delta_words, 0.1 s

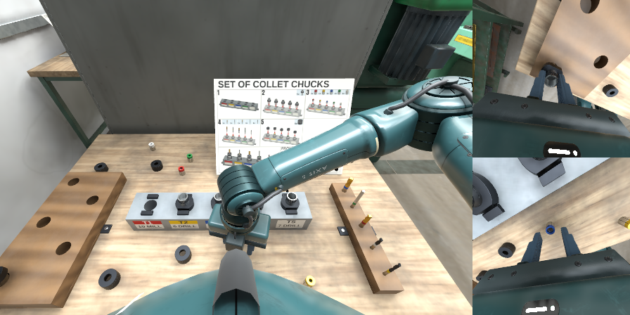R 7 456 185, 1 100 0, 97 -1 -25, 39. L -486 419 118, 0 100 -1, 97 0 26, 24. Base. Head 0 44. Camera 508, 0 69 72, 100 0 0

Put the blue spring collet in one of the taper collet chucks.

R down 13 away 1 L up 27 away 1 tipaway 0 close 11 B500500500
